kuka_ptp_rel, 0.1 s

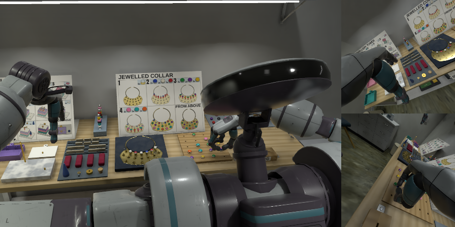R joints 102 54 -67 108 104 -65 -41, 673 -134 41, 0 7 -100, 5 100 7, 0, tips 24 43 133, 27 70 136, 9 55 84. L joints 97 94 -41 120 85 -74 29, 603 495 252, 0 0 -100, -100 0 0, 119, tips 21 14 152, 30 -130 154, 6 -130 154. Torso joints 285. Base. Camera -352 283 795, 87 -17 -47, -18 -98 2

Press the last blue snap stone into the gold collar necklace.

R: PTP_REL {A1 0.74, A2 -2.43, A3 -0.56, A4 -0.72, A5 -1.23, A6 0.22, A7 1.87}
L: PTP_REL {A1 0.00, A2 0.00, A3 0.00, A4 0.05, A5 -0.02, A6 -0.01, A7 0.04}
